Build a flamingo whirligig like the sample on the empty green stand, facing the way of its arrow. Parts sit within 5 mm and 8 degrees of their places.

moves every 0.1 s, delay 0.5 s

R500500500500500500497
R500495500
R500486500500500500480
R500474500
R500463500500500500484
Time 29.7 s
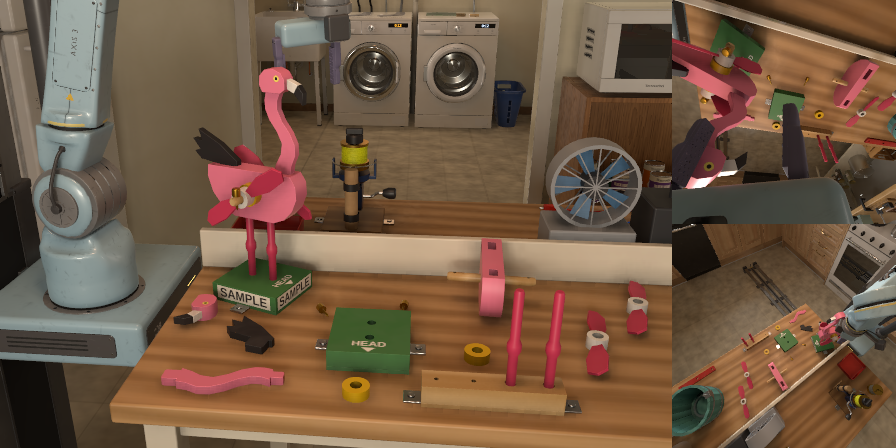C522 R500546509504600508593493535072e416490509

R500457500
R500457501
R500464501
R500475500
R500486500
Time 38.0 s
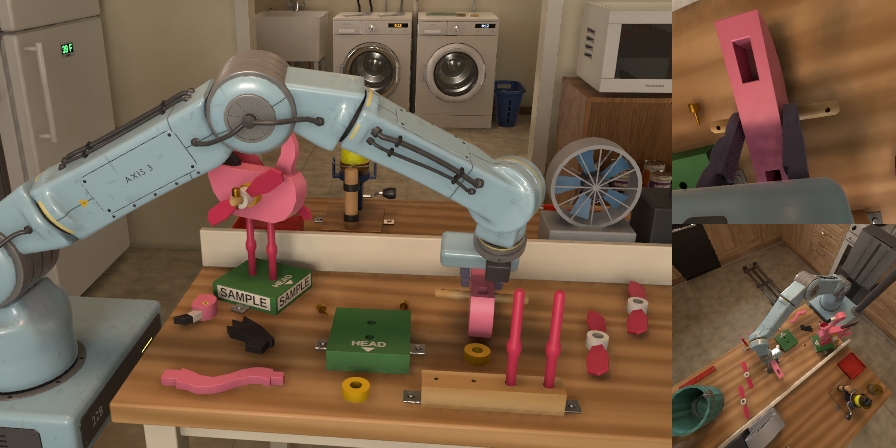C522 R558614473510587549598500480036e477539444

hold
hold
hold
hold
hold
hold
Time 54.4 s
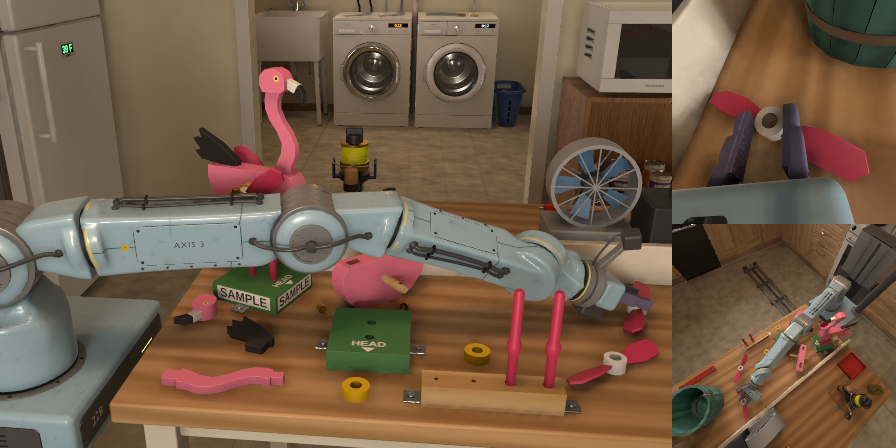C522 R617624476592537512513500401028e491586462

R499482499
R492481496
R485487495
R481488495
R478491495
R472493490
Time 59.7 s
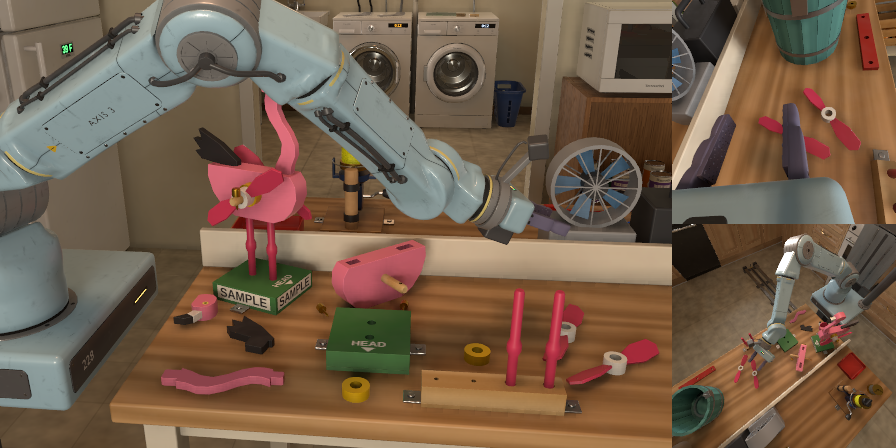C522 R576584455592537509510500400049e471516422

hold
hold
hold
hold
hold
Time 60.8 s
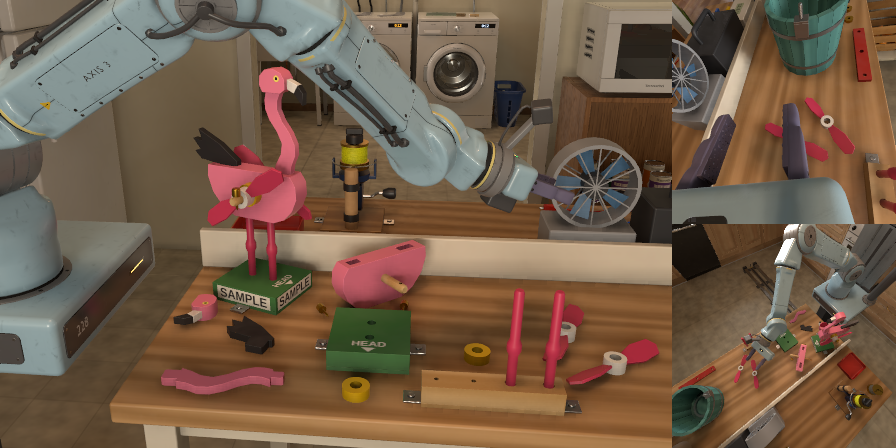C522 R576574455592537509510500400049e471504421

B500440500
B500439500
B500441500
B500446500
B500453501
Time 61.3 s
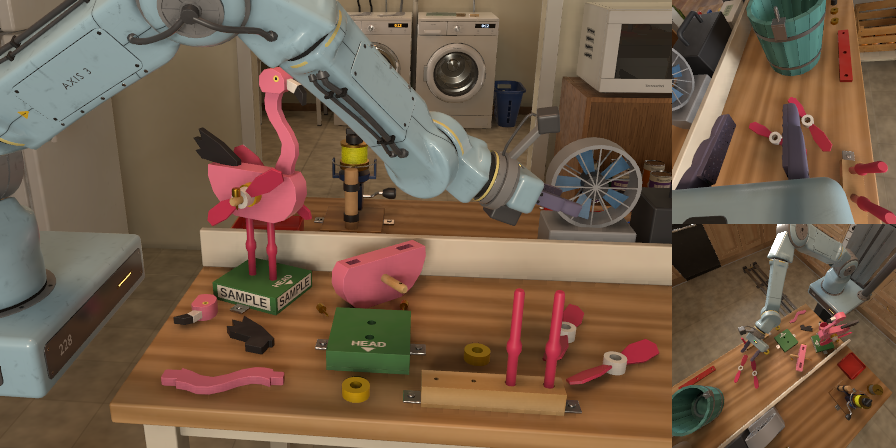C522 R574574441592537509510500400049e470504407

B500462501
B500473500
B500486499
hold
hold
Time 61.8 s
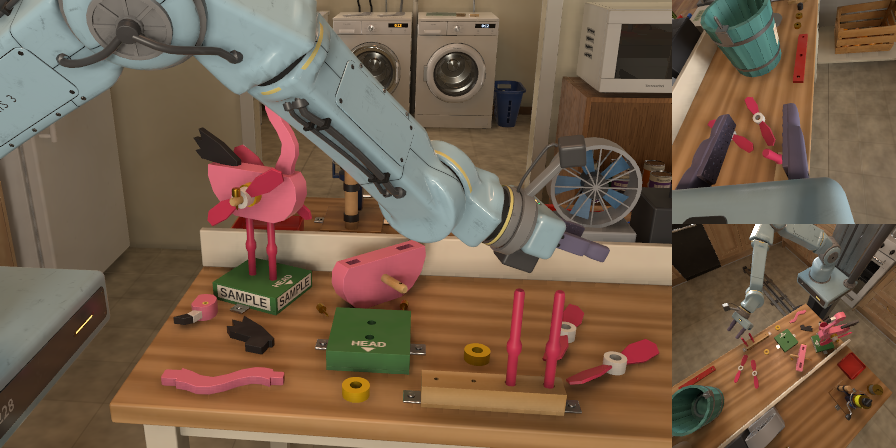C522 R570574409592537509510500400049e466504375

hold
hold
hold
hold
R492503508499499502500
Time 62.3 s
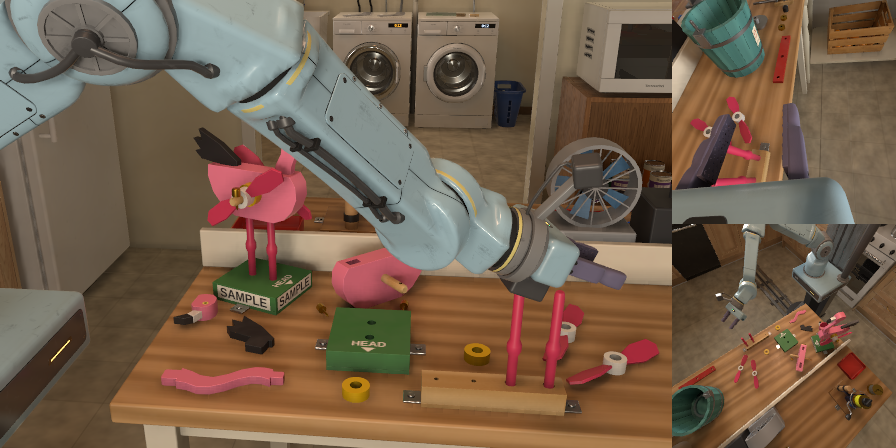C522 R569574396592537509510500400049e464504362

R483507517499498504500
R473511528498497506500
R467516534498496507500
R462519539498496508500
R460521541498496508500
R460521541498496508500
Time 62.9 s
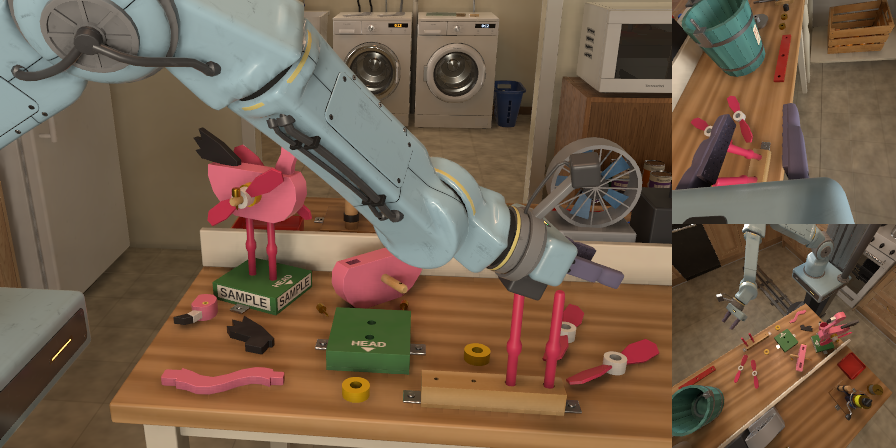C522 R567574398592538509510499401049e464503363

R461522539498496508500
R460523539498496508500e503496530
R461523539498496507500
R460523540498496507500
R460524538498496508500
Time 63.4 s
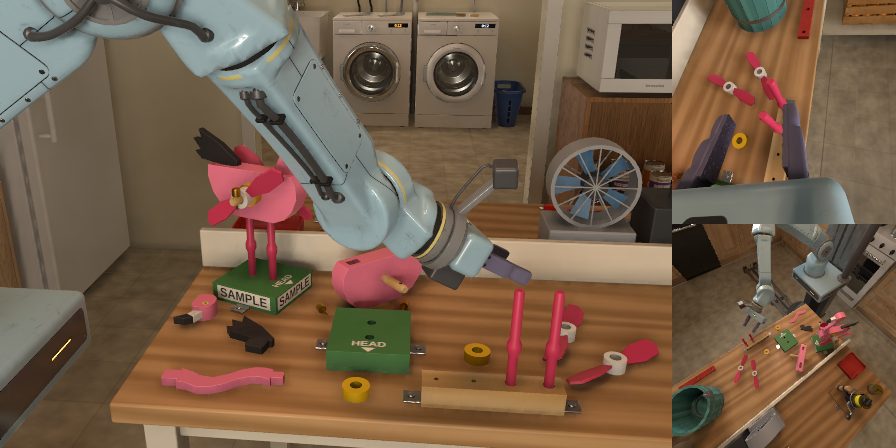C522 R549583417585550514518498402049e463498373

R460524538498496508500
R461524538498496507500
R461525538498496507500
R460525538499496507500
R461525536499495507500
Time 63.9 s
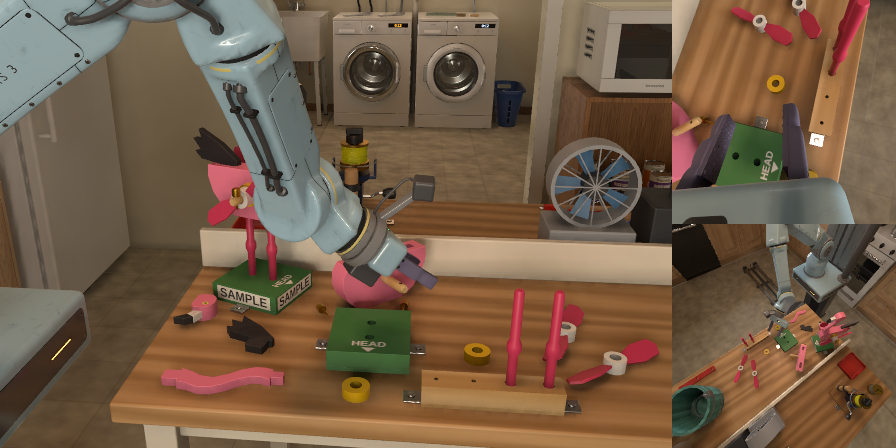C522 R528595438576562518526497403049e465497388

R464524533499495507500
R473520525499496506500
R481514517499498505500
R491507508
R497502503
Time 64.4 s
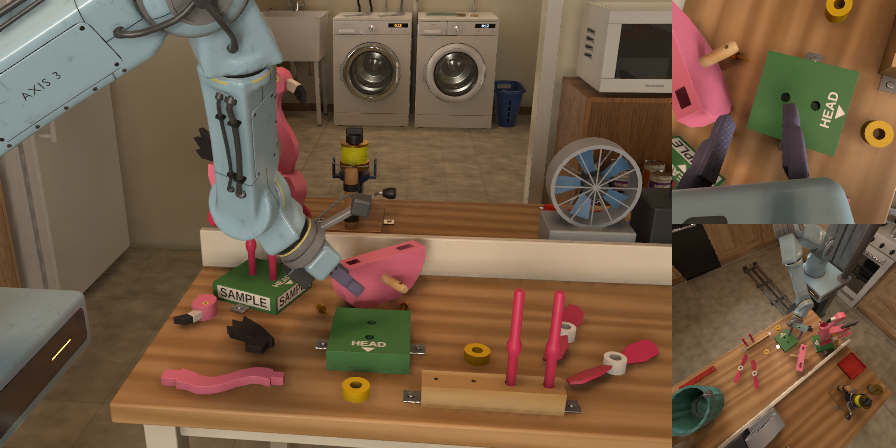C522 R506609460565572522533498406049e469502406

hold
R500500500500499500500
hold
hold
R505507502
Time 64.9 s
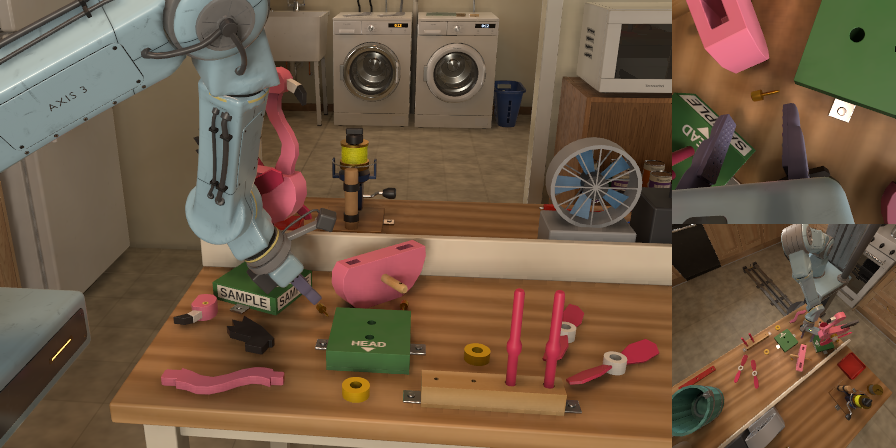C522 R493618472557579524539500408049e470508417

R510514504
R511516505
R509513504
R507511504
R507509504500499500489
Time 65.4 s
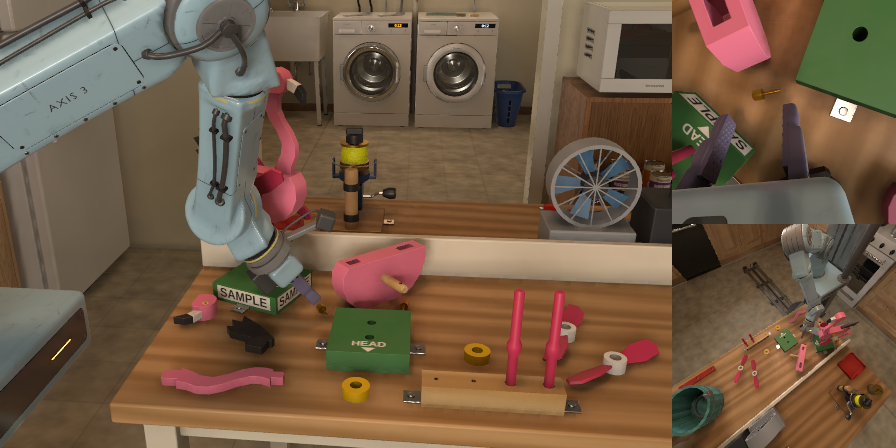C522 R493618472557579524539500408049e470508417

R504506505
R500503505
R499501504
hold
hold
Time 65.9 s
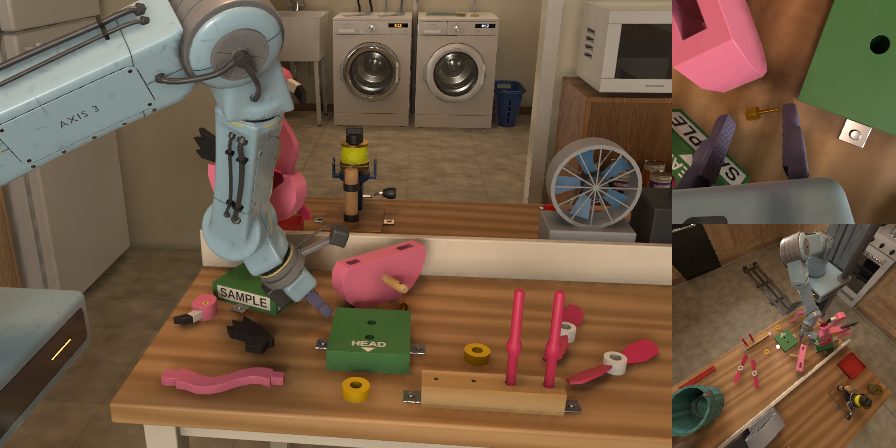C522 R498626474557579524539500408049e474516419

R500500499500500500483
hold
hold
hold
hold
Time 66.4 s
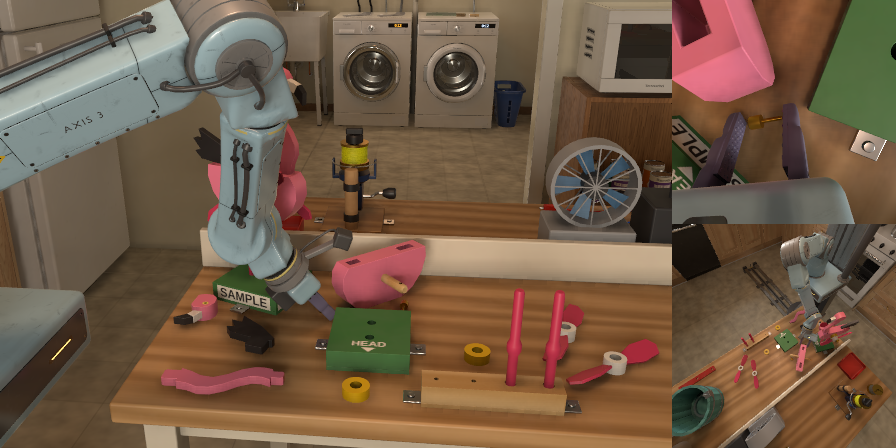C522 R499627476557579524540500408038e474518420

hold
R494492498
R488483494
R484476485500499500500
R483475476500497500500
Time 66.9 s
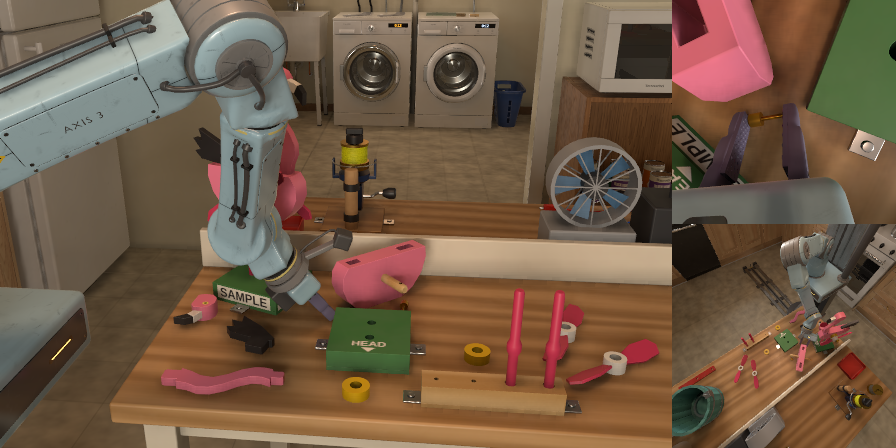C522 R499627476557579524540500408033e474518420

R484477463500495500500
R487481452500493501500
R492488446500491501500
R496495445500490500500
R501503445500490500500
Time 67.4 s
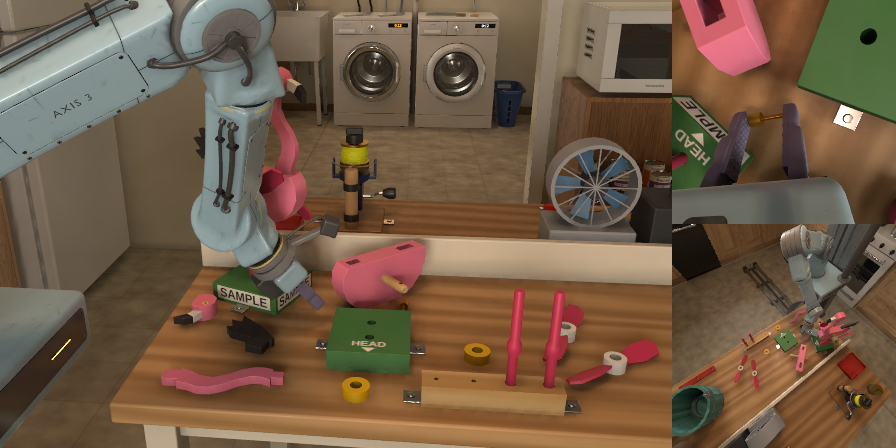C522 R493619471556579525541500409033e472511417

R505509445500490500500
R510518452500490500500
R515524460500491500500
R514526474501493500500
R510522488501496500500
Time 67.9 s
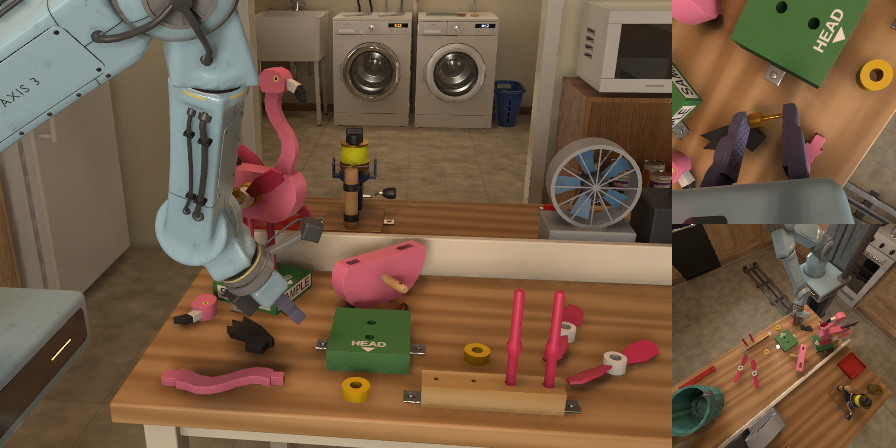C522 R488612444551579534555500417033e468501391

R505517496
R502512499
R500506500
hold
hold
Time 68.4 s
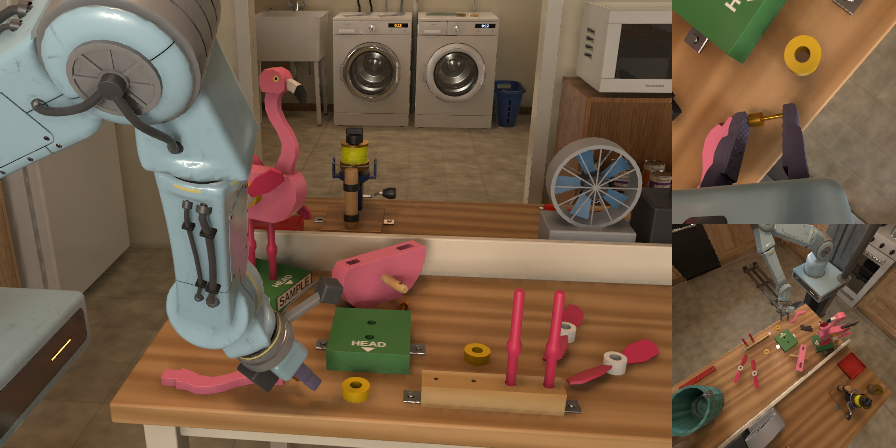C522 R493623423545579542567501426033e468511362

hold
hold
R500500501
hold
hold
hold
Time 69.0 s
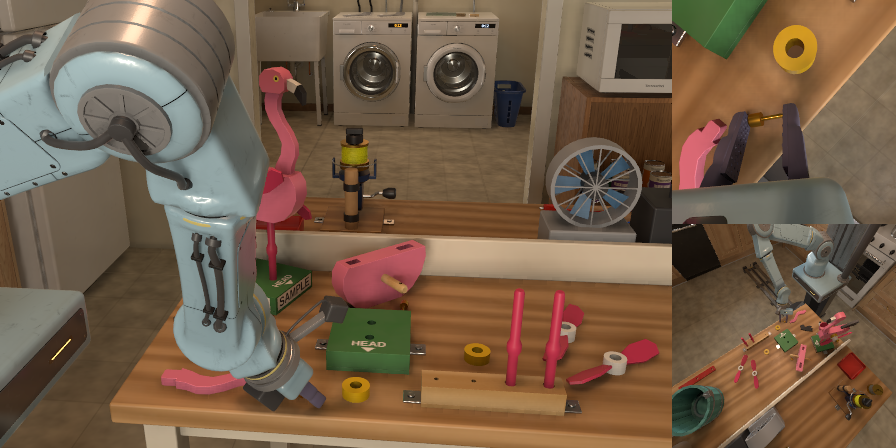C522 R494627423545579542568500427033e470517360

R500500500500500500512
hold
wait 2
R499497498
R497492495
R498484491499501500500
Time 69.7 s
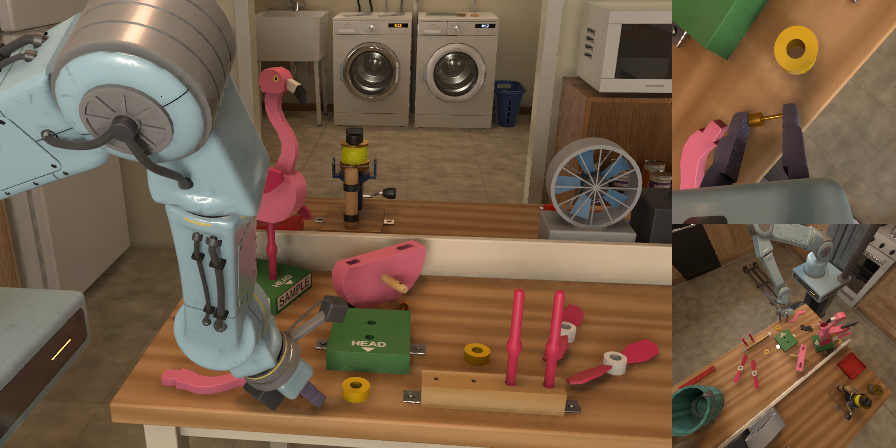C522 R494627423545579542568500427035e470517360

R501476489499503501500
R512472492499506502493
R529472497499510503500
R542472501498513504486
R547472501498513504500
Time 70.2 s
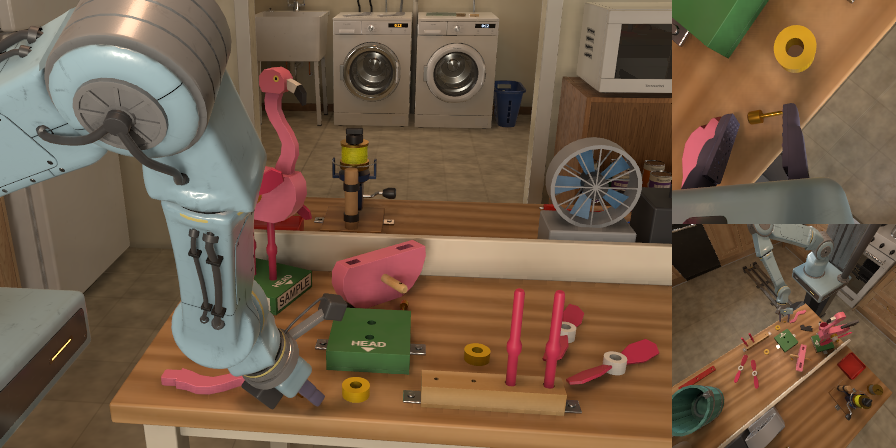C522 R494626422545579542568500427045e469515359

R548473501498513503482
R548474501498514503500
R547476502498514503500
R547478501498513502500
R547479501499513502500
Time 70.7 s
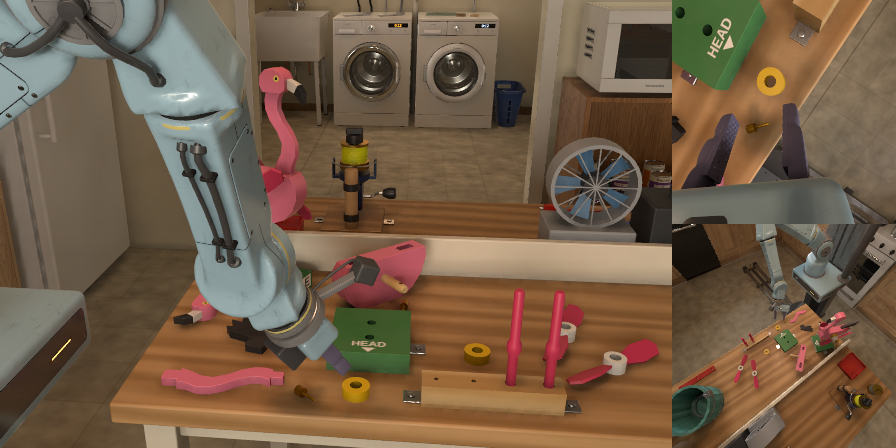C522 R504611419547582534557501418045e462498366

R545482501499514501500e501506557
R539486500498513501500e503512549
R529492499498510501500e504513537
R517497498498506500500e503510522
R508500499499503500500
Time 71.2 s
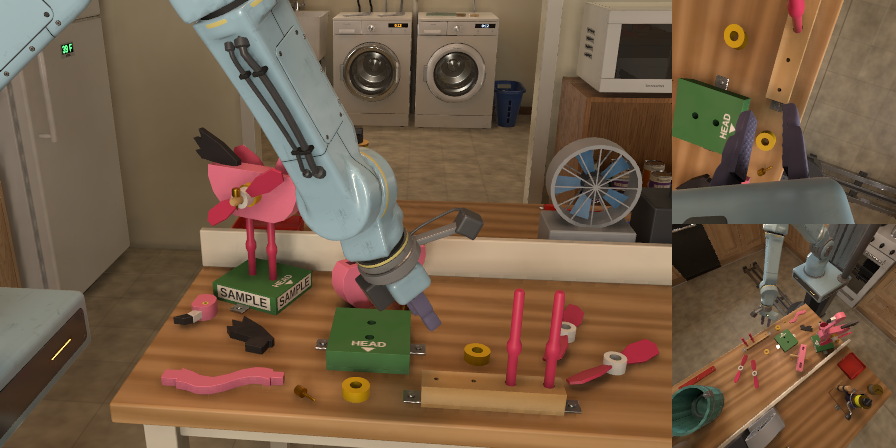C522 R530598419549585519534501406027e459489393

hold
hold
hold
hold
hold
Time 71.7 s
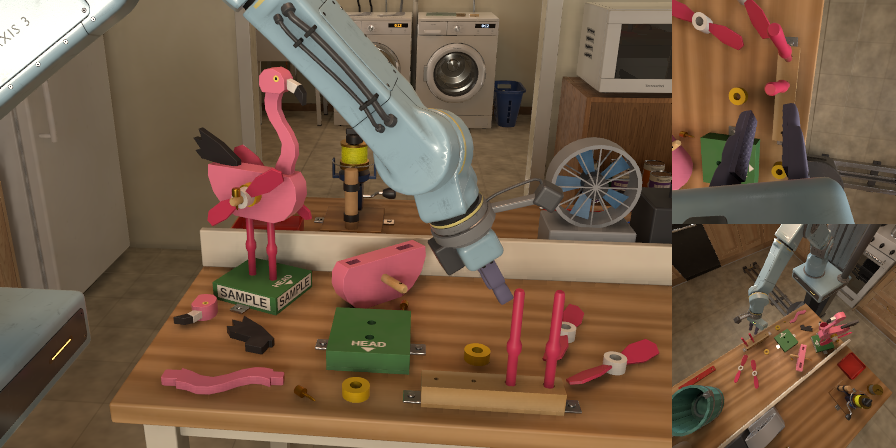C522 R549591420550586508515500401027e461494415

R500501499
hold
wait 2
R504507501
R508514501
R509517501
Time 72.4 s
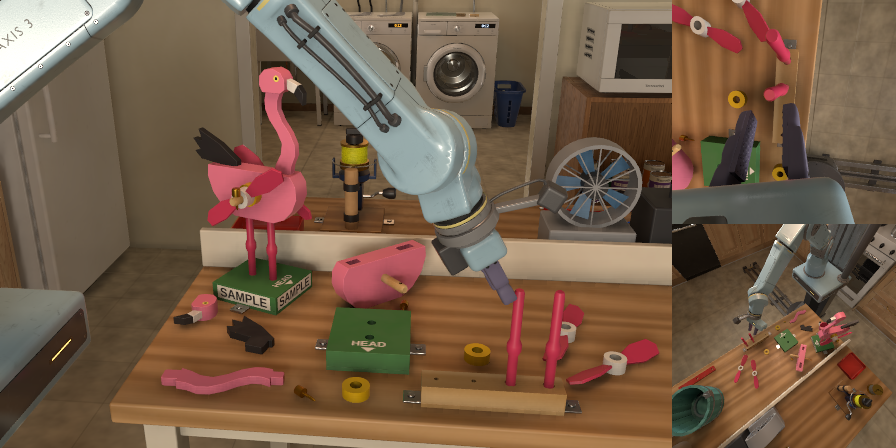C522 R549591419550587507514500401027e461494416

R508513501
R507511501
R506511501500500500489
R503508502
R502504504
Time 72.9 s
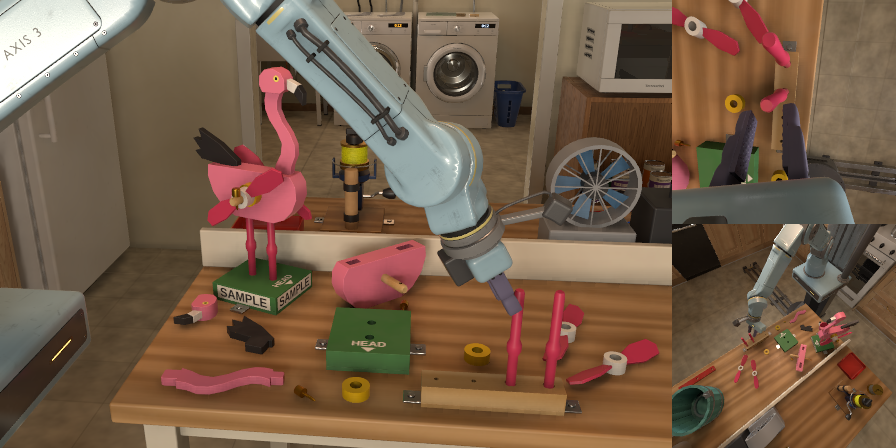C522 R551595419549587507514500401027e463497416

hold
hold
R500500500500500500484
hold
hold
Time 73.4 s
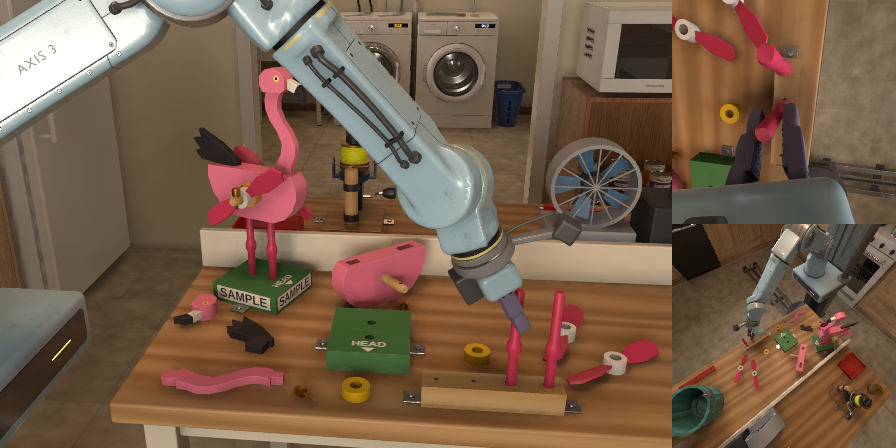C522 R554601420549587507514500401016e467503416

hold
hold
hold
R500491500
R500481500
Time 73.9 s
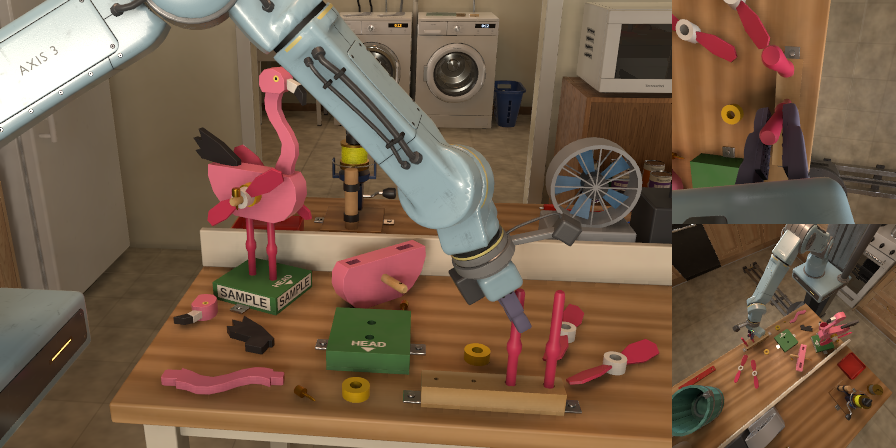C522 R554601421549587507514500401011e467503417

R498474501
R494473504500499499500
R480479513500496500500
R466486522499493500500
R458493529499492500500
R456497530500493500500
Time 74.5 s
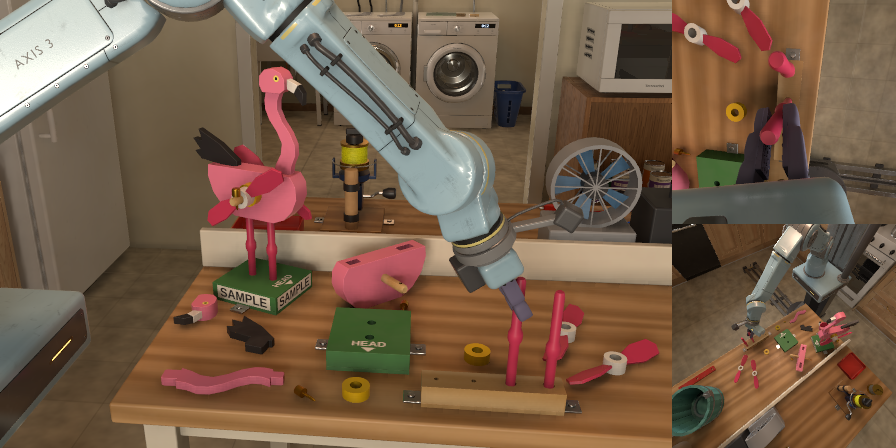C522 R554596421549587507514500401011e466501418

R455501530500492501500
R454503530500492501500
R458506528500493500500
R463508525501493500500
R471509519501494500500
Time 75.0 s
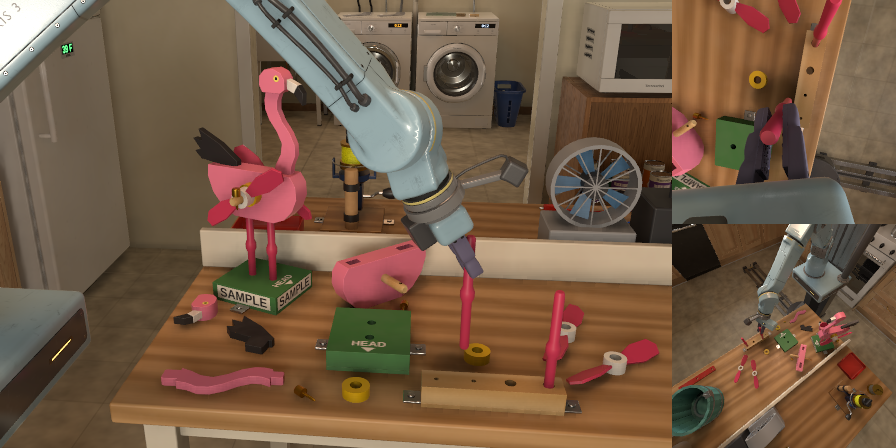C522 R539588431549586511524499403011e456489420

R482507512500496500500
R491504507
hold
R500500499
hold
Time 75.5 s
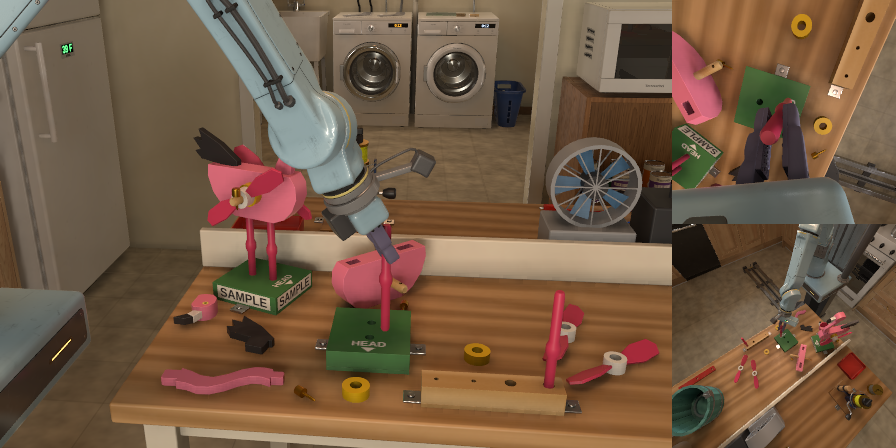C522 R517591447547586518537500407011e447481420

R500500500
R500502500
R500504500
R500505500
R500505500
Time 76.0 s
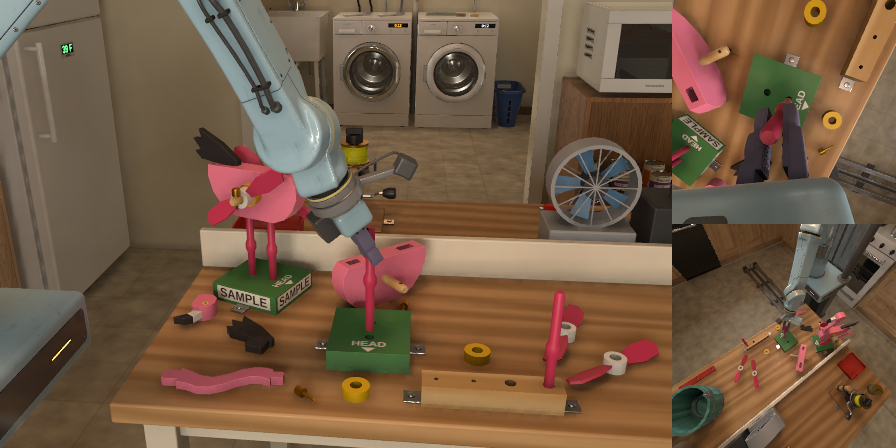C522 R513592449546586519540499408011e447481419

R500505500
R500505500
R500505500
R500505500
R500504500
R500504500
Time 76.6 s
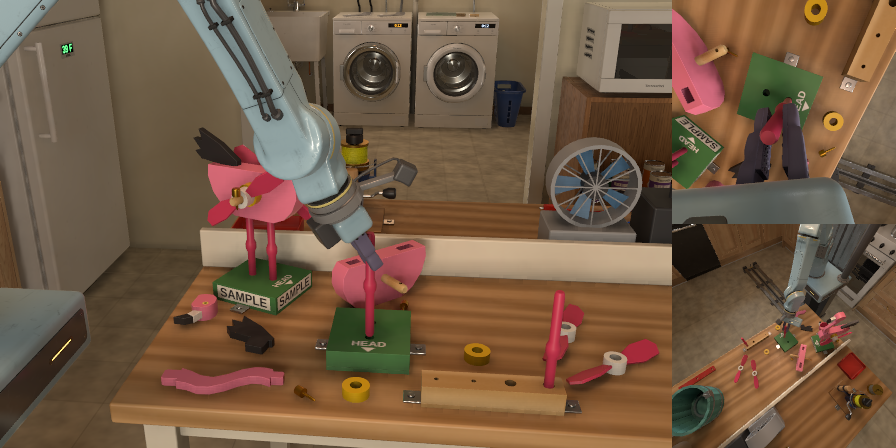C522 R513594449546586519540499408011e449482419

R500504500
R500505499
R500505499
R500505500
R500505500
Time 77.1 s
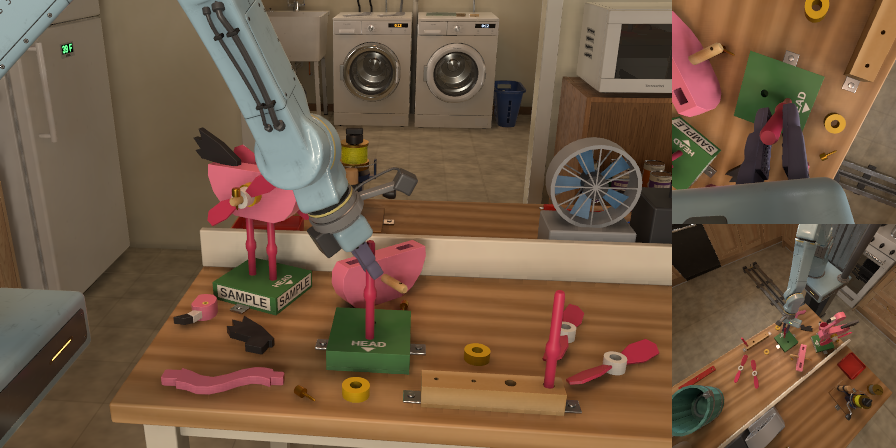C522 R513597449546587519539499408011e451484418

R500504500
hold
hold
R500501500500500500512
hold
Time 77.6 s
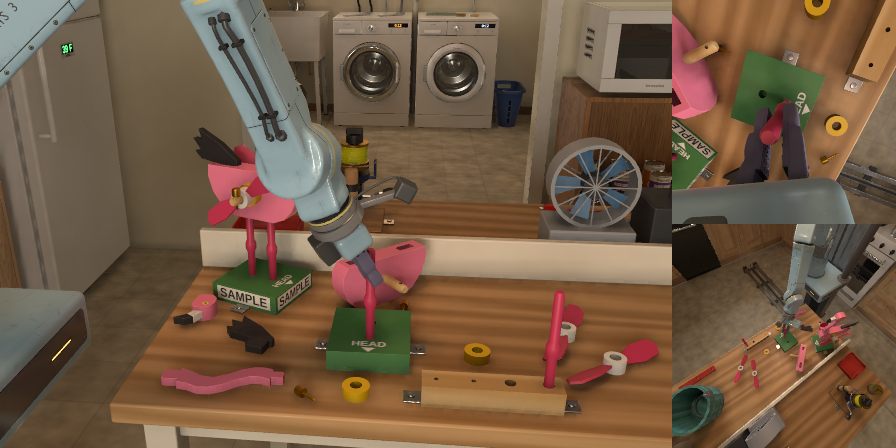C522 R514600449546586519539499408011e453486417

hold
hold
R498496498
R495490496
R491481494
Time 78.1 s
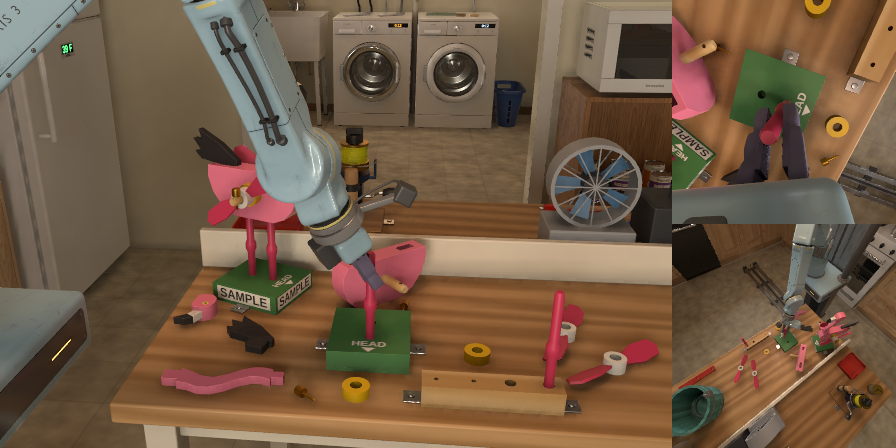C522 R514601449546586519540499408015e454487417

R487474493
R492469488500502500500
R504465480500504500500
R521468474500506501503
R537477470500507500500e498499501
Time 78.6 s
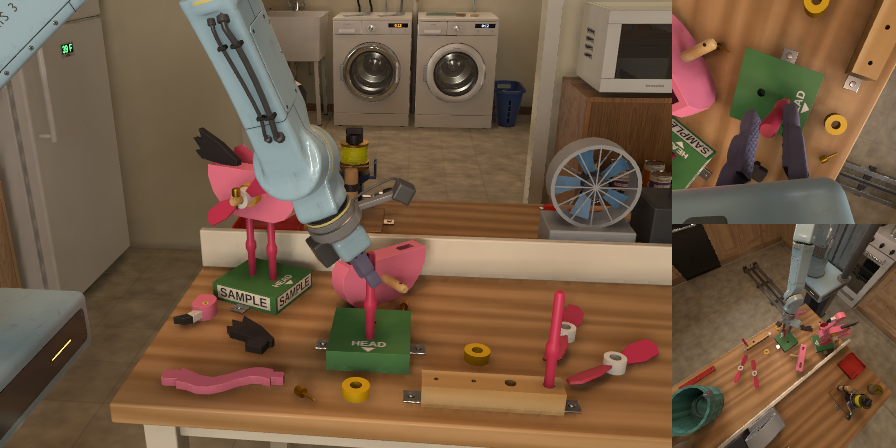C522 R513599448546586519540499408023e453485416

R548489470500507500503e514510499
R552498470500507500500e524518500
R554503474500507500500e529524502
R554510476500507500500e532530502
R552516479500506500500e533534502
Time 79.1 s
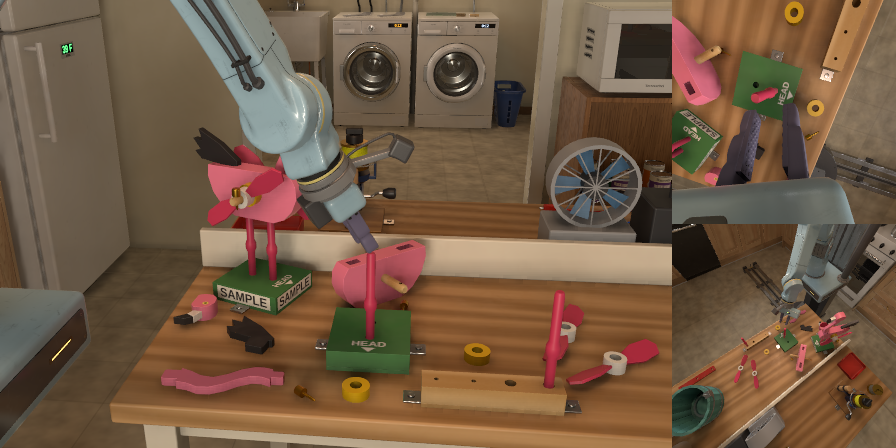C522 R513583439547586517534500406024e440474415

R549520483500506499500e533538502
R541521488500505499500e528535502
R530519493500503499500e522530502
R518512497500502499500e513519501
hold
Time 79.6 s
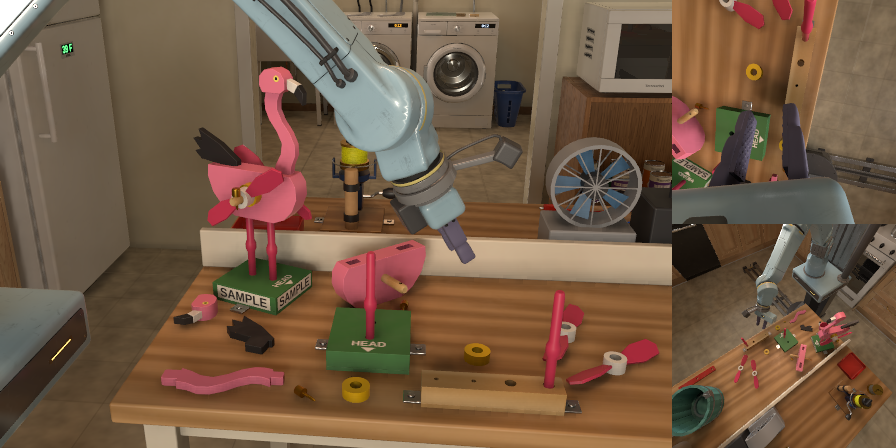C522 R541582424549587511522500402027e453485416

R501501500
hold
hold
R505507501
R509514502
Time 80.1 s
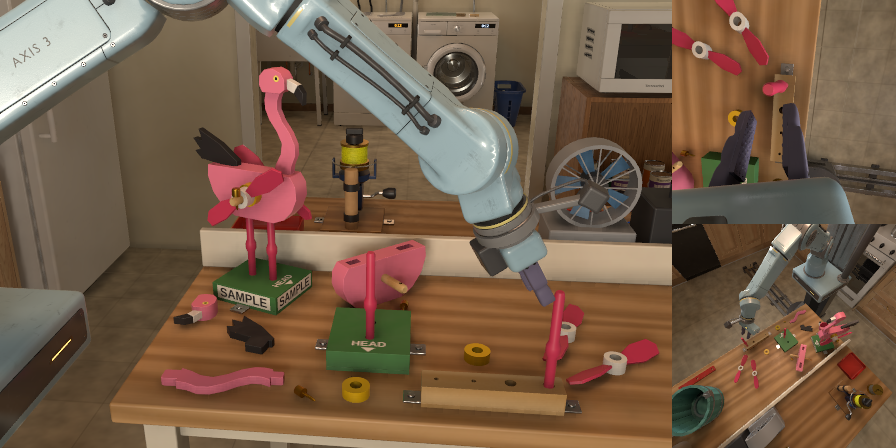C522 R560591418550586507514500401027e466501417

R510517502
R508514501
R507511501500499500500
R506511501500499500489
R504507503500500500500
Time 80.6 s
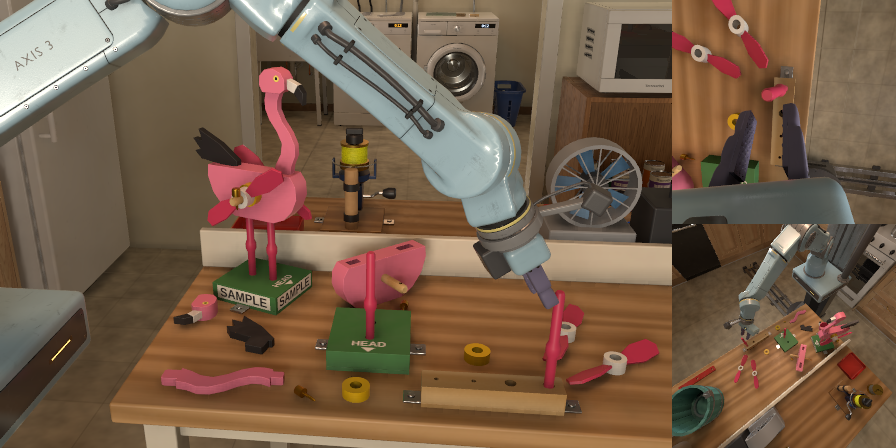C522 R561592418550586507514500401027e467503417

R501504504
R500502503
R500501501
hold
R500499500500500500484
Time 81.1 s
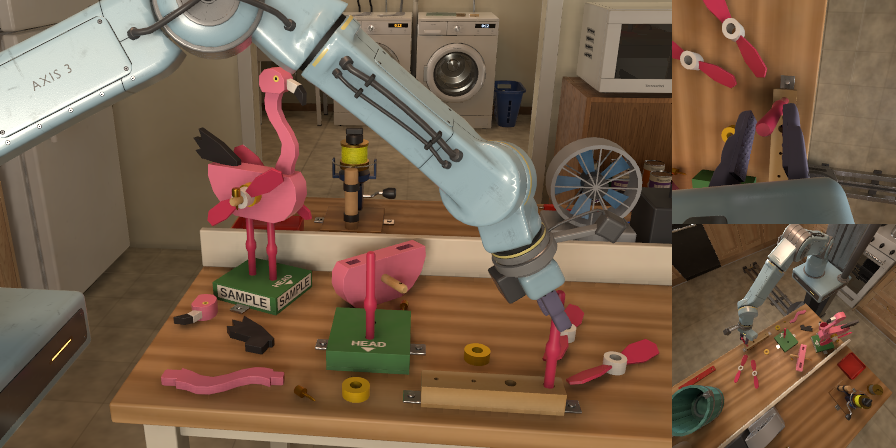C522 R565600419550586507515500401026e471511417

hold
R500500500
hold
hold
hold
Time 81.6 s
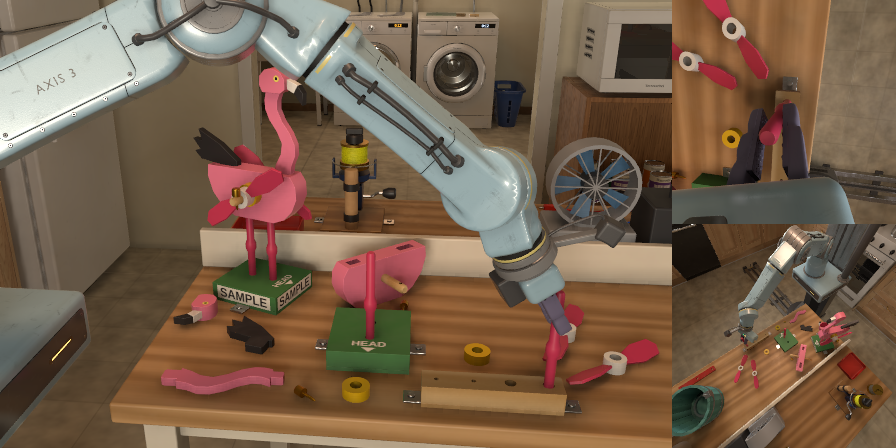C522 R566601420550586507514500401016e472512418

R500491500
R500481500
R498473502
R493473505500499500500
R480479516500496500500
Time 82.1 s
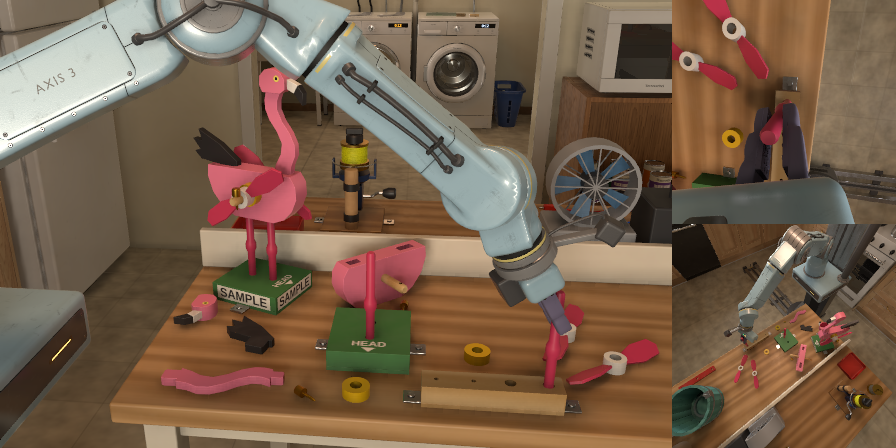C522 R566601420550586507514500401011e472512418

R465487526500494500500
R457493533500494500500
R456496533500494501500
R456499533500494501500
R455501534500494500500
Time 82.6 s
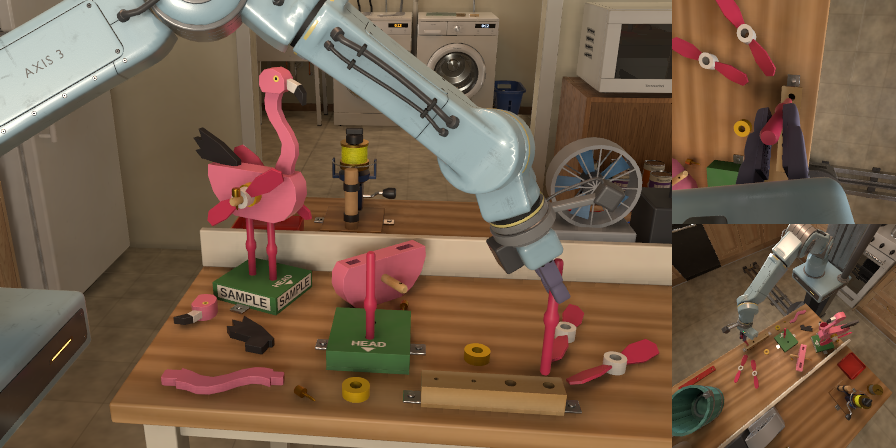C522 R564590421550586508516500401011e468506419

R455503534500494500500
R456504533500494500500
R459506531500494500500
R462507528500494500500
R471508522500495501500
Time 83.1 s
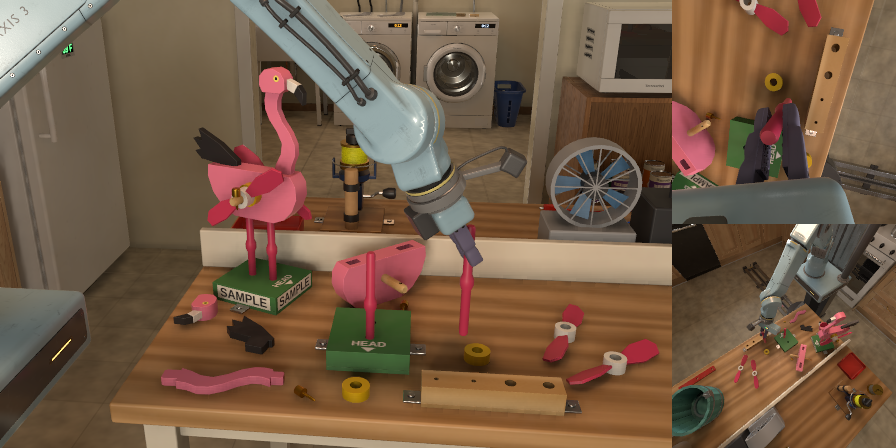C522 R540588439548586513527500404011e456491424

R482506514500497500500
R490504508
hold
hold
hold
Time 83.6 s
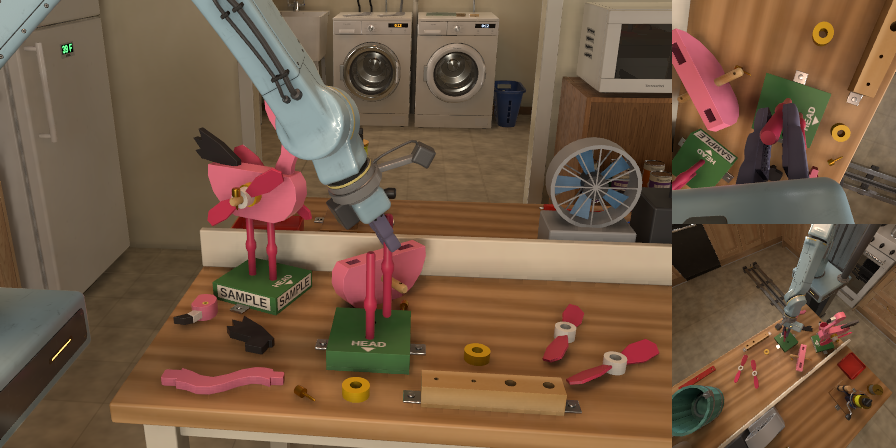C522 R518591456547586519538499407011e446483428

hold
hold
R501500500
R501499500
hold
hold
